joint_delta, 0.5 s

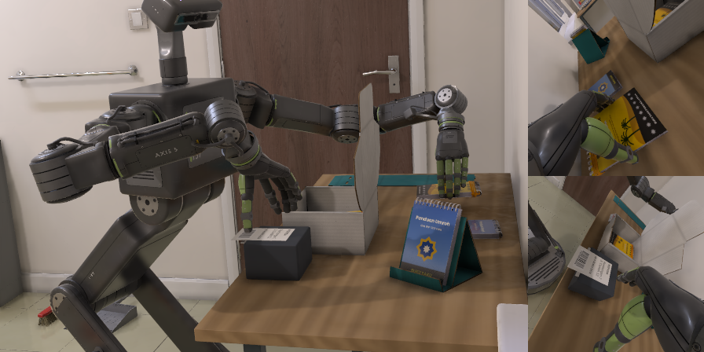R joints 84 71 -71 106 120 -78 -59, 410 -261 143, 10 0 -99, -4 100 0, 96, tips 15 -18 120, 21 107 123, 4 112 123, -12 113 119, -28 110 98. L joints 63 45 -40 60 92 -91 -66, 558 338 59, 0 1 -100, -28 96 1, 96, tips 21 2 126, 21 -110 122, 3 -108 125, -13 -107 121, -28 -110 98. Torso joints 324. Base. Camera 1121 -1389 539, -52 82 -23, 85 51 -7

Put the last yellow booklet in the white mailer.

R500499500498500499500500t500500500i500504498m500500500r500500500l500501499 L339708570846622557643485t499477502i501506502m500511501r501505501l500500500 B500500500
